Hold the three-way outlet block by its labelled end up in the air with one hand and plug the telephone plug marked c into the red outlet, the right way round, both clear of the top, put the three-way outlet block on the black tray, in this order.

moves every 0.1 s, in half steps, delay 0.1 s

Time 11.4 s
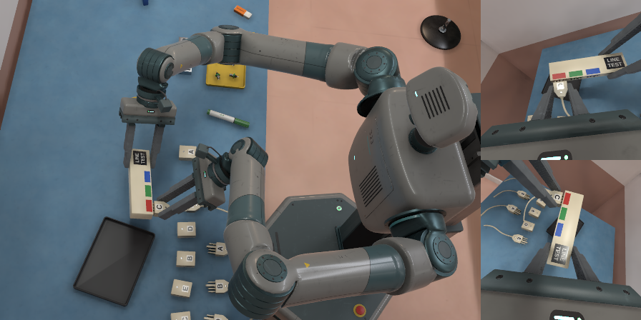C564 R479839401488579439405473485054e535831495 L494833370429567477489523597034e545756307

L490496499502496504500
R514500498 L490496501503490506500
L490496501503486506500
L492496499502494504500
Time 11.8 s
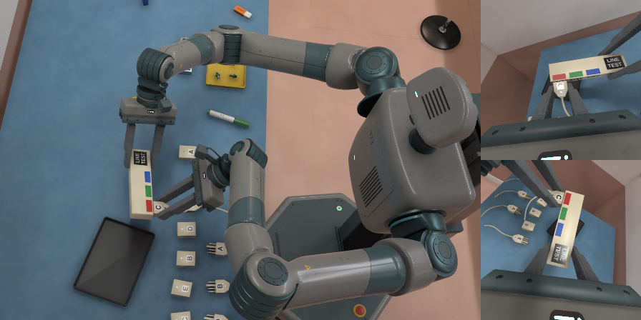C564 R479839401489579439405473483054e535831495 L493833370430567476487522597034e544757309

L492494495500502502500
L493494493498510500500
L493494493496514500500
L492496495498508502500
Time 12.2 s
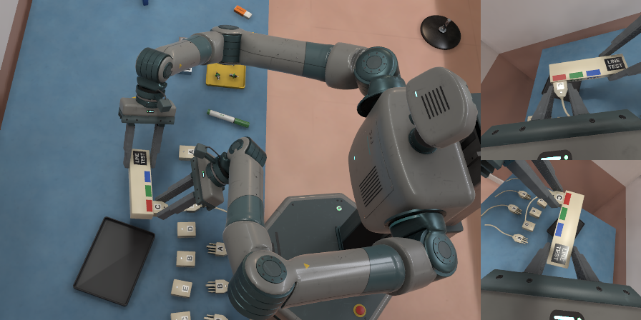C564 R479839401489579439405474484054e535831495 L493833370430567476489523597034e544756307

L492498499502498504500
L494498501503490506500e494504515
R514500498502482502500 L492496501503488506500
L492496499502494504500
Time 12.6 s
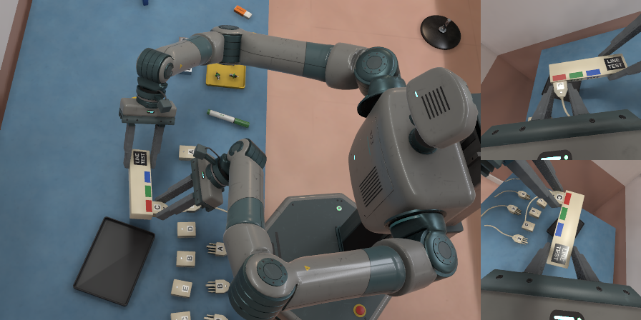C564 R479839401489579440405473483054e535831495 L493833370430567476488522597034e544756309

L492494495500502502500
hold
hold
hold
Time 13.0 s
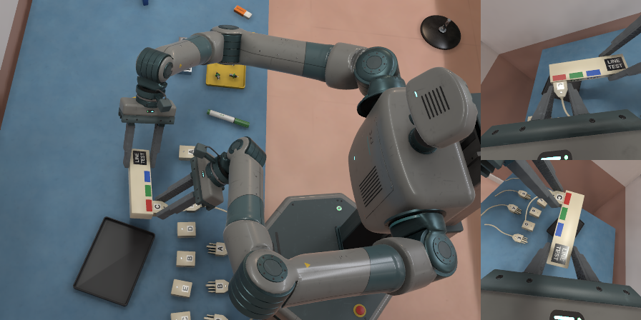C564 R479839401488579439405473483054e535831495 L493833370430567476488522597034e544756308

hold
R511500495500492498500 L498498498500500502500
R507498493498500496500 L502500498502498502500
R501496492496510496500 L508502499502496502500
R497494492494516495500 L512502501502494500500
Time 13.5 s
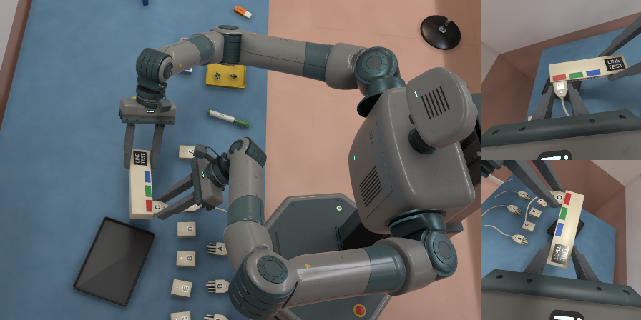C564 R479839401488578439404474485054e535831495 L493833370430567475487522597034e544756308

R497494494496514496500
R498494496498508498490
R498494498498504500490
R498496496498504500490
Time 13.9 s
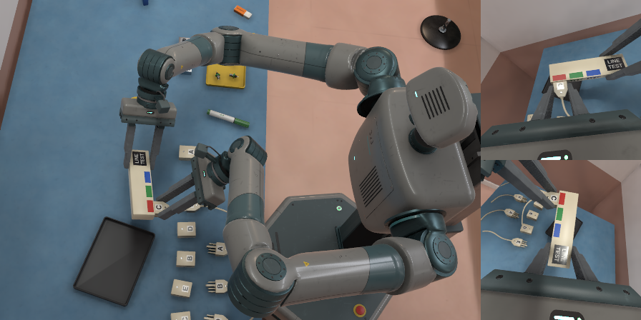C564 R478839400487578439404476490051e535832494 L494833370430566474484522596034e544757309

hold
L508500501
hold
hold
R498494498
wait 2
R500494498498502500500 L504500500
R502496498 L502500500500500500520
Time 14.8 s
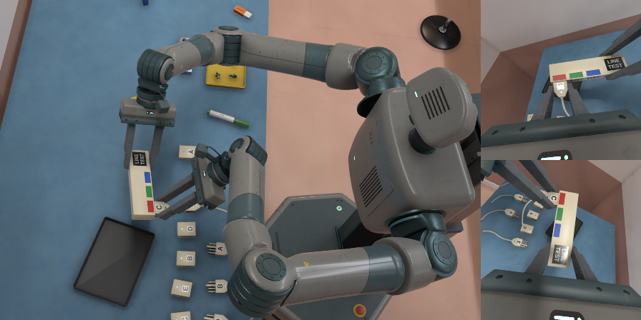C564 R478839400487578439403476489051e535832494 L494833370430566474484522596034e544757310

R502496498500502500500
hold
hold
R502498496 L508494501
R501506488500502498500 L529472509
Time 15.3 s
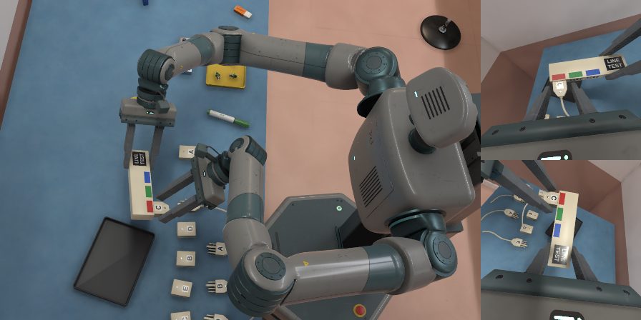C564 R478839400487578439403476490051e535832494 L494833371430566474484522596054e544757310

R497518474502508496500 L556446518
R489540449507518491500 L577428516e521444510
R482562424512526485500 L584422503e528438499
R478578405514534481500 L581428473500500500500e535442472
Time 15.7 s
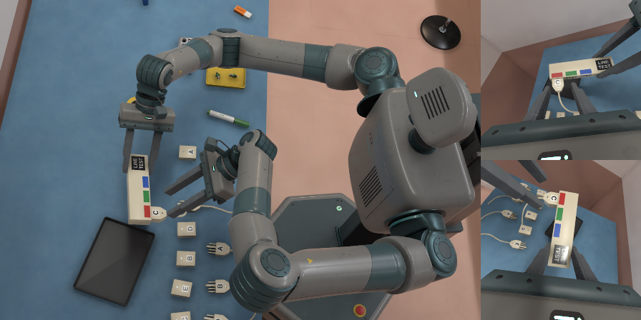C564 R477843395486580442402480495051e533833488 L502826373430566474485522596054e546749312

R475588397516536480500 L572438447e540454448
R473592397516536480500 L550458449
R472594402516534482500
R473596417514530483500
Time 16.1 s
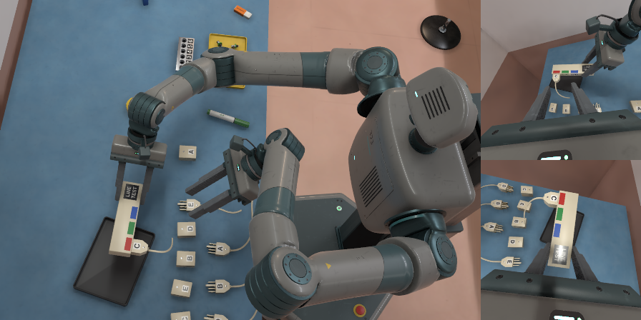C564 R472858379486587452401492513051e528835470 L513816367430566475485521597054e552743305

R471596431511528487500 L504496498
R473586449509522491500
R480570464507516493500
R488544479
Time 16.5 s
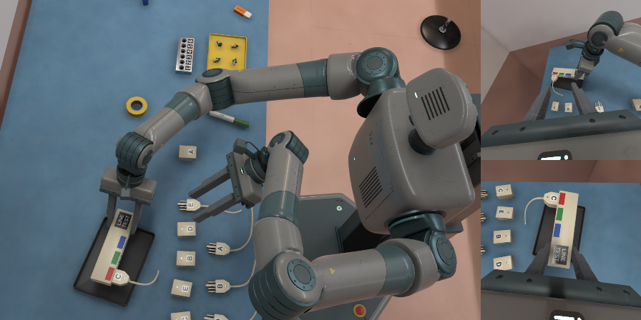C564 R467873368487591460404498527051e528836457 L513816366430567474485522596054e552742305

hold
hold
hold
hold
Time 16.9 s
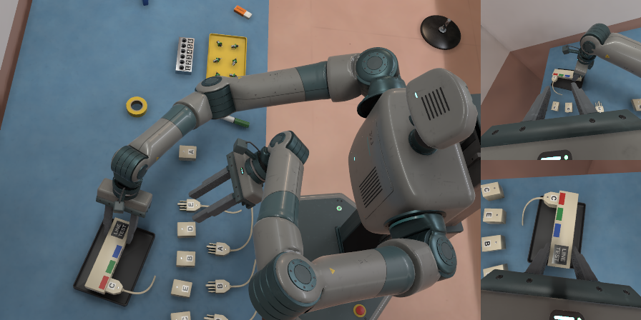C564 R466878366487592462405499530051e528837455 L513816366430567474485522596054e552742305

hold
hold
hold
R500496502 L502498502
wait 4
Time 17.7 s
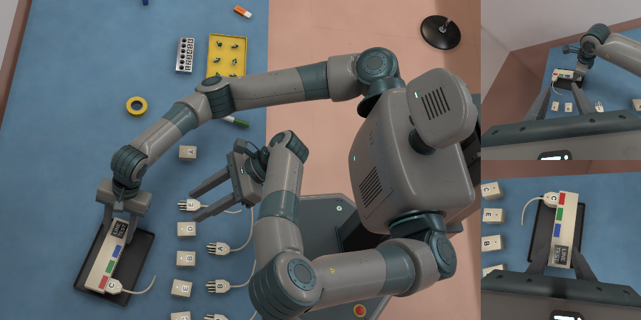C564 R466878366487592462405499530051e528837455 L513816366430567474485522596054e552742305

R504510500
R504524500498500502500
R504536502
R504536502
R502530500
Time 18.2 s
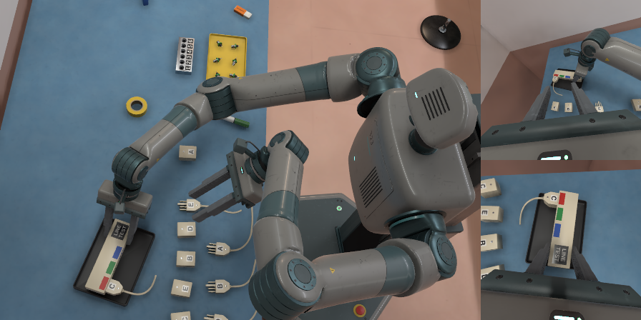C564 R466883366487591461405499530051e529839456 L513816366430567474485522596054e552742305

R502520500
R502510500
hold
hold
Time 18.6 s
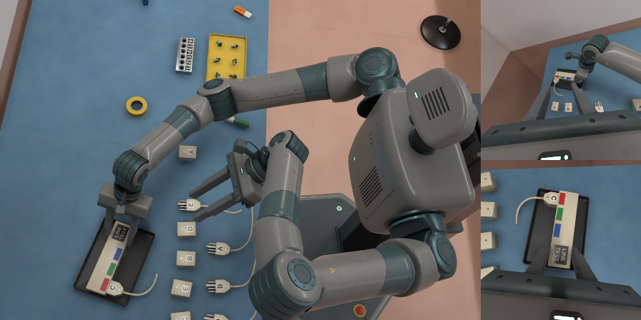C564 R466886366487591461405499530051e530841456 L513816366430567474485522596054e552742305

hold
R502498500500500500519
hold
hold
hold
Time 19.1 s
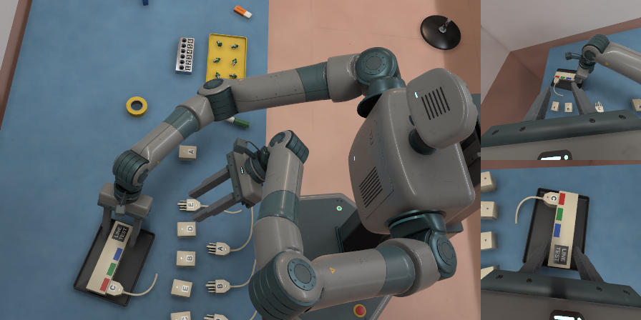C564 R466886366487591461405499530070e530841456 L513816366430566474485522596054e552742305

R502492500e501502490
R505460507
R507424513
R508396519
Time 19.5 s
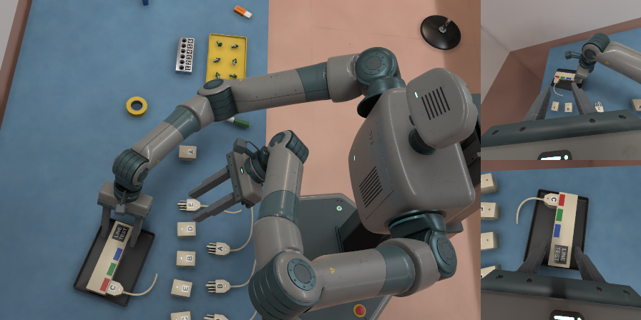C564 R466881367487591461405499530070e529840456 L513816366430567474485522596054e552742305

R510384523
R510380523
R510386521
R508418515
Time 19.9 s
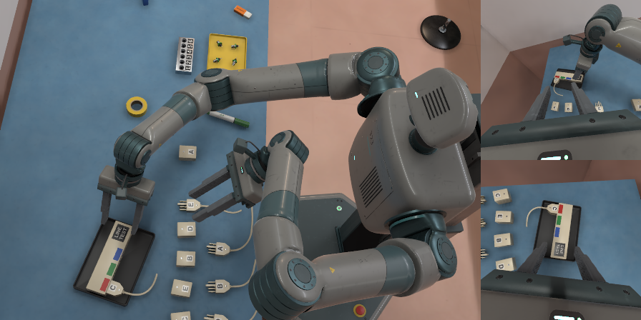C564 R468860371486591461405499530070e526831459 L513816366430566474485522596054e552742305

R505454509
hold
hold
hold
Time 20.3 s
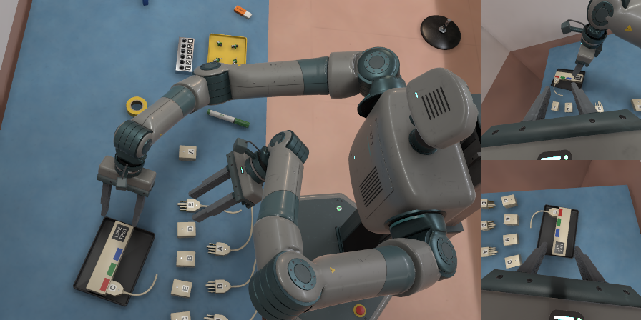C564 R468857372487591461405499530070e525828460 L513816366430567474485522596054e552742305

hold
hold
hold
hold
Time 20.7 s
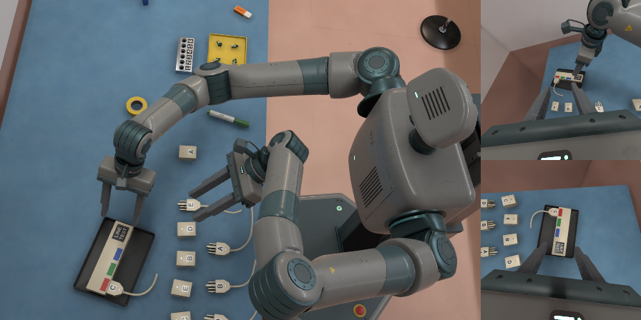C564 R468857372487591461405499530070e525828460 L513816366430567474485522596054e552742305

hold
hold
hold
hold
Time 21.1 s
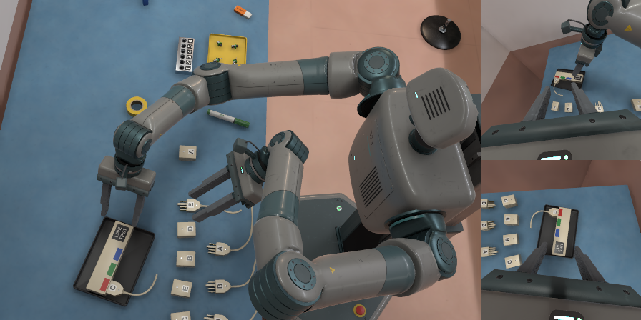C564 R468857372487591461405499530070e525828460 L513816366430567474485522596054e552742305

done
